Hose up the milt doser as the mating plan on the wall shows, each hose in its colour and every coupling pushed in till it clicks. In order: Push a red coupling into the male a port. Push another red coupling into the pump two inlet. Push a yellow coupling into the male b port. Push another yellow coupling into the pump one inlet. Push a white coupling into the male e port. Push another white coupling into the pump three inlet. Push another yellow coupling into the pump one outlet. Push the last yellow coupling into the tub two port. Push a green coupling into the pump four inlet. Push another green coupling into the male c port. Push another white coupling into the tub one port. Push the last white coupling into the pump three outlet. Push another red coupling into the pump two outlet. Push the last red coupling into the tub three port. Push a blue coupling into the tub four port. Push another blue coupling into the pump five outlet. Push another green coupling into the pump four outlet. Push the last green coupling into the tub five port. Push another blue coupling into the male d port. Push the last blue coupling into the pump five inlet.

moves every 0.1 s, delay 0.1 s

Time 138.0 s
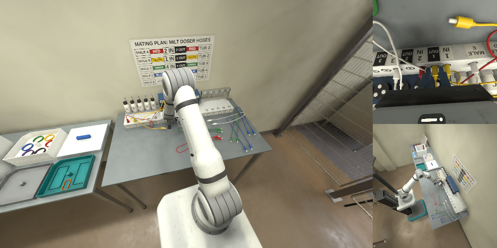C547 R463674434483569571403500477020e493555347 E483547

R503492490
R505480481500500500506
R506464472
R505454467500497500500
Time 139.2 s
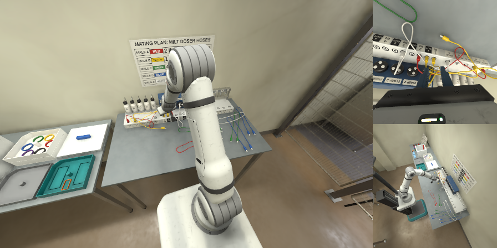C547 R463651414476583550417508446028e503534326 E483547

R485505491486473484500
R485509493486474481500
R485512495488475479500
R485514496489476477500
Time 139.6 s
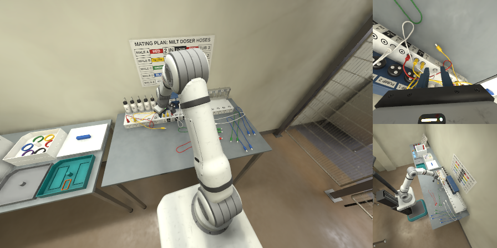C547 R457651410479594526442510419028e498538330 E483547

R486516496489478475500
R486517497490479474500
R487519499491481472500
R487521499493482471500
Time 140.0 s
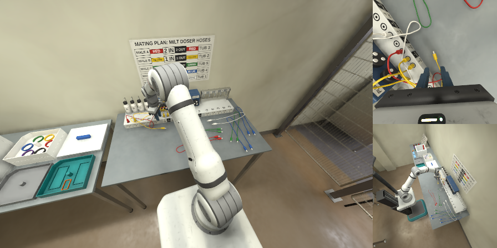C547 R451658408511599506480508402028e486550338 E483547

R487528499495486474500
R487535499496489479500
R492534499497494487500
R496526500498497494500
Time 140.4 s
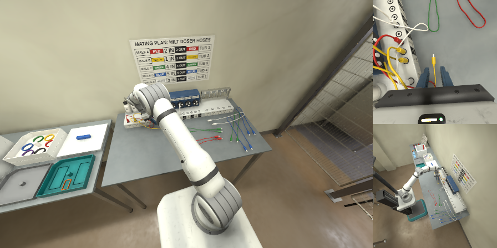C547 R446667408542590504502503400028e469571343 E483547

R499514500
R500505500500500500500
hold
hold
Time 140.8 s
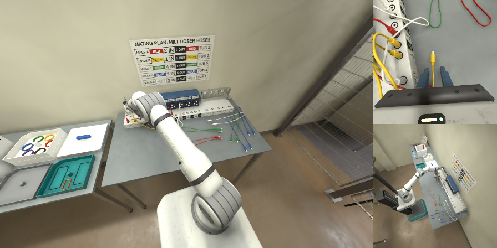C547 R444677408550586504506500400028e466578345 E483547

hold
R500496502504503497500
R500492505508506494500
R500496505508506494500
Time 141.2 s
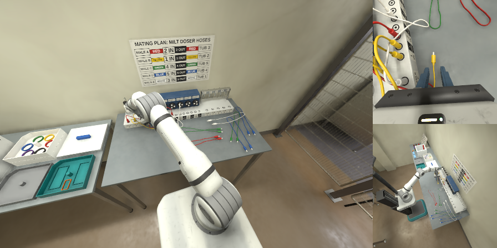C547 R444676409551586504505502400028e465578345 E483547

R500502504505504495500
R501504502503502497500
hold
hold
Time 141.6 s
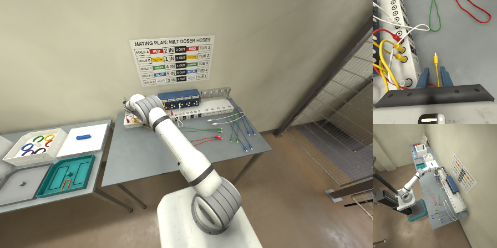C547 R444676410558581508499511401028e463582344 E483547

hold
R501500501
R507502500
R514505500
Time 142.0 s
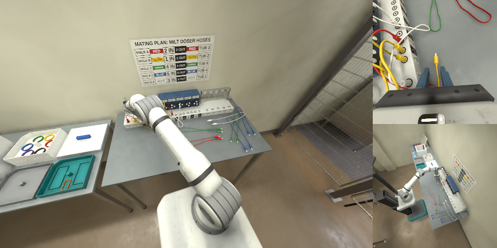C547 R445676411558581508499511401028e463582345 E483547

R519510500
R520515500
R516519499
R510519500
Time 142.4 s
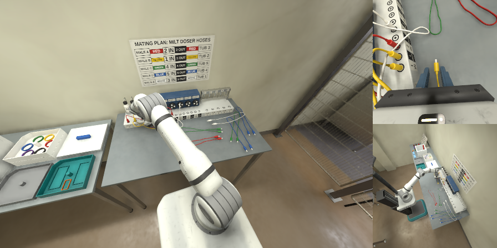C547 R452681410558581508499511401028e466580346 E483547

R504516500
R501512500
hold
hold
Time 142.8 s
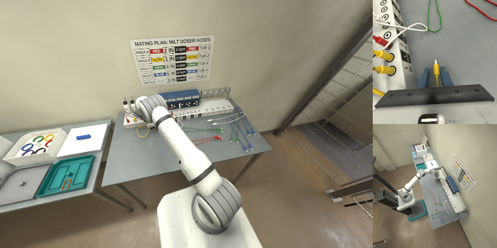C547 R454687411558581508499511401028e466583348 E483547

hold
R500502499500500500472
hold
hold
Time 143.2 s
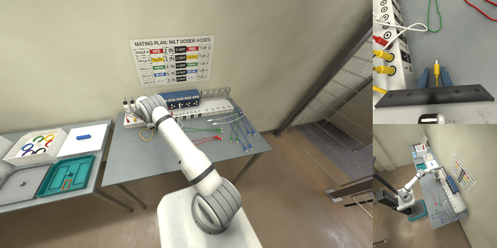C547 R454687411558581508499511401028e466583348 E483547

hold
hold
hold
hold
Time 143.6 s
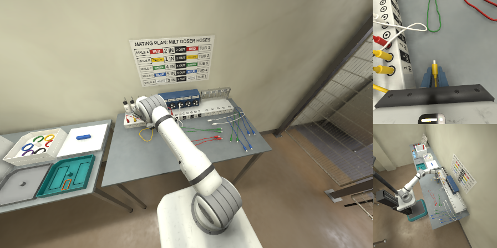C547 R454687410558581508499511401014e466583348 E483547

hold
R503491493499500500500
R508479485499499499500
R519465479500500500500
R531458479503502502500
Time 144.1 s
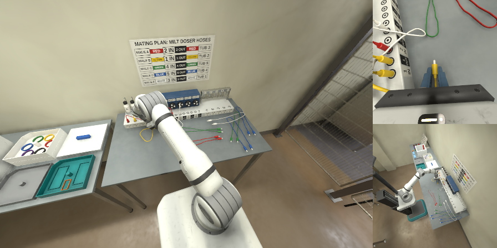C547 R456682406558581508500510401014e467578346 E483547

R544459488510506508500
R551463497517509513500
R556468504520512518500
R557473509521514521500
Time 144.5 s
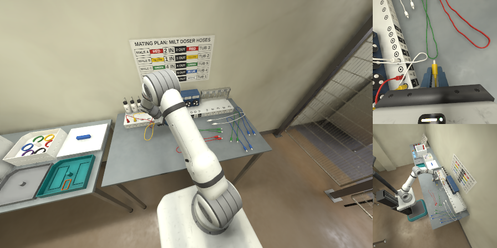C547 R474666403548586518488526404014e481553338 E483547

R557478514521515523500
R556482517520517523500
R554484519518518524500
R553487521517518524500
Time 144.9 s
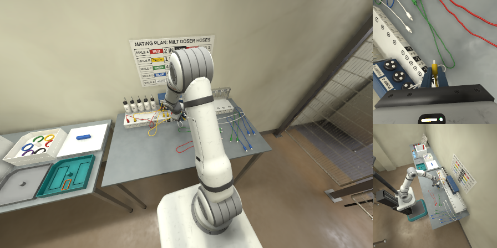C547 R497657409524590535455542421013e502536330 E483547

R553489524517518525500
R553491526516517526500
R553493528515517526500
R552495530515516526500
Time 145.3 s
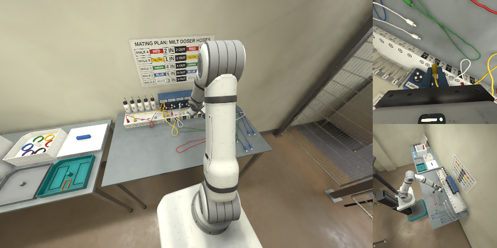C547 R519653419502585552423535446013e520532328 E483547

R551497534516515527500
R551498537516513528500
R550502541515511525500
R548507544513509519500
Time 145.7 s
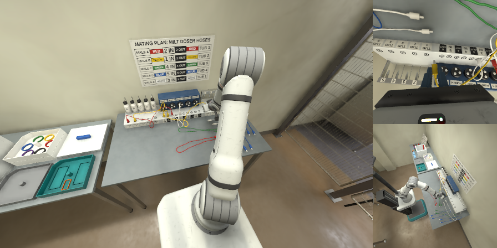C547 R537653431486572568406513467013e536537335 E483547

R541514548510506511500
R533519548507503503500
R518521539504501500500
R506520527502500499500
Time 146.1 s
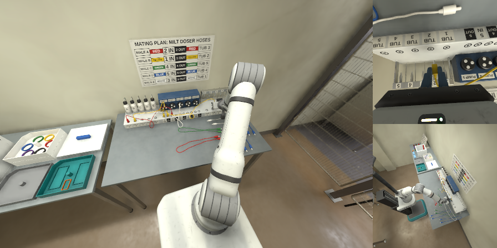C547 R555659452481558579403499477013e548551347 E483547

R500517514
R499513505
R499508501
R499505500
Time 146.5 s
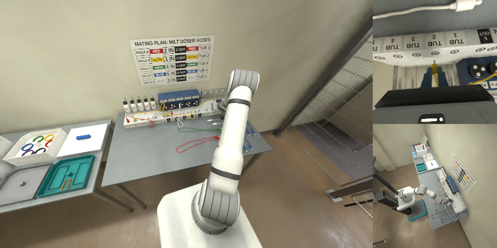C547 R556665457481557580403500477013e550559354 E483547

R499503500
hold
hold
R500500500
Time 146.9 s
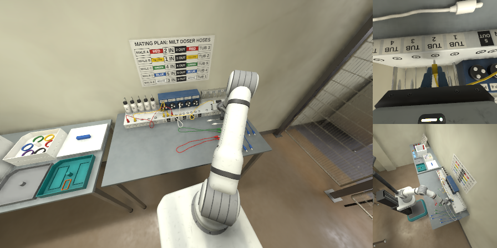C547 R556667457481557580403500477013e550560354 E483547

hold
hold
hold
R499502498
R498504496
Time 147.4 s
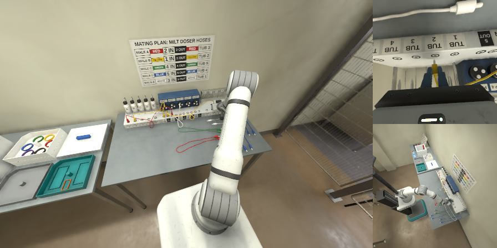C547 R556667457481558580403500477013e550560354 E483547

R498504497
hold
hold
R500500500
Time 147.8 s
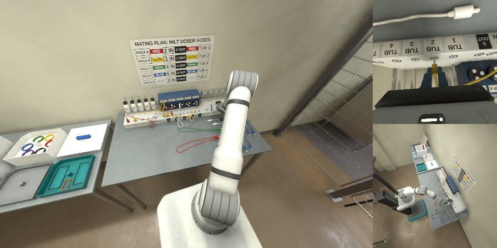C547 R555668456481558580403500477013e550561355 E483547

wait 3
R500500499
R500501499
R500503500
R500505500
R500506500
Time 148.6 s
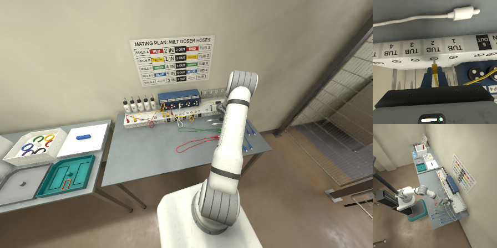C547 R555669456481558580403500477013e550561355 E483547

R500506499
R500507499
R500508499
hold
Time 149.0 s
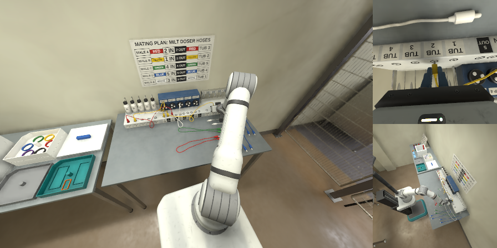C547 R555670456481557580403500477013e550562356 E483547

R500505499498500500500
hold
hold
R500507499
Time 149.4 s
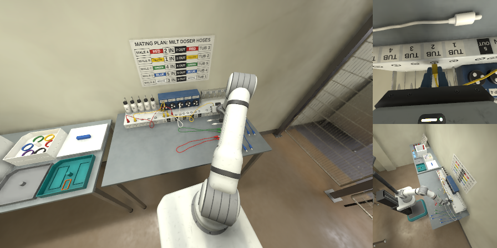C547 R555671456481557580403500477013e550563356 E483547

R500510499
R499513499497500500500
R499515499
R499515499
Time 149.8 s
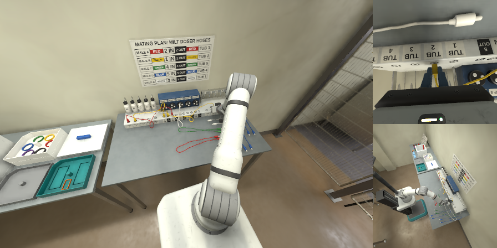C547 R555672456481556580403500477013e550564357 E483547

R499512499
hold
hold
R499504500498500499500
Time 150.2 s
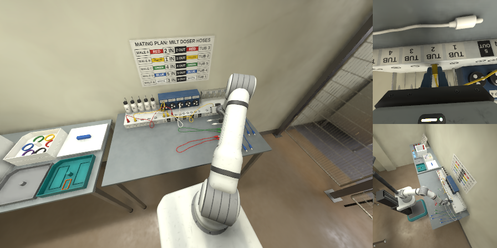C547 R555673457480556580403500477013e550564358 E483547

R500498500499500499500
R500496501
hold
hold
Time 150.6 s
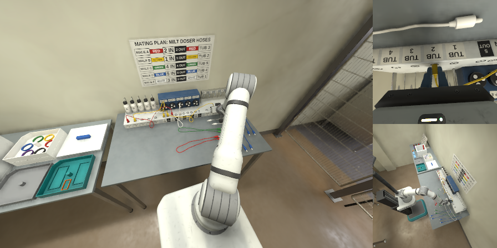C547 R555672456481558579403500477013e550563356 E483547

R500499500
R500502500501500500510
R500502500501500500509
hold
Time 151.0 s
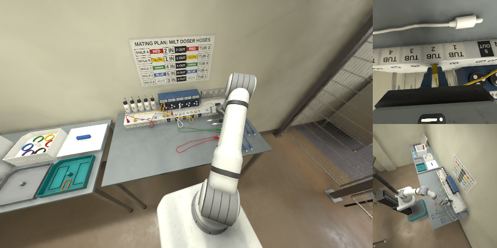C547 R555673456481558579403500477018e550564357 E483547

hold
R500499498
R502493489
R505484479500501500506
